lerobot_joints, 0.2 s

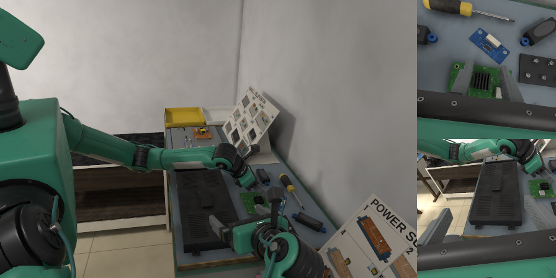R joints 22 50 -7 120 -65 73 -45, 483 -208 243, 8 94 -34, 100 -9 -1, 110. L joints 50 16 -52 90 -157 73 37, 742 27 79, 67 -20 -71, -28 -96 1, 39. Torso joints 649. Base. Camera 202 -616 684, 40 80 -45, 90 -43 3
{"right_j1.pos": 21.8, "right_j2.pos": 50.2, "right_j3.pos": -7.3, "right_j4.pos": 119.7, "right_j5.pos": -65.3, "right_j6.pos": 72.7, "right_j7.pos": -44.5, "right_grip.pos": 100, "left_j1.pos": 49.9, "left_j2.pos": 15.9, "left_j3.pos": -51.9, "left_j4.pos": 90.0, "left_j5.pos": -157.1, "left_j6.pos": 72.8, "left_j7.pos": 36.5, "left_grip.pos": 36, "t1.pos": 649.3, "forward.pos": 0.0, "left.pos": 0.0, "turn_left.pos": 0.0}

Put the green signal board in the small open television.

{"right_j1.pos": 21.8, "right_j2.pos": 50.2, "right_j3.pos": -7.4, "right_j4.pos": 119.7, "right_j5.pos": -65.3, "right_j6.pos": 72.7, "right_j7.pos": -44.5, "right_grip.pos": 100, "left_j1.pos": 48.8, "left_j2.pos": 16.0, "left_j3.pos": -52.7, "left_j4.pos": 89.4, "left_j5.pos": -159.4, "left_j6.pos": 71.4, "left_j7.pos": 37.2, "left_grip.pos": 36, "t1.pos": 649.3, "forward.pos": 0.0, "left.pos": 0.0, "turn_left.pos": 0.0}
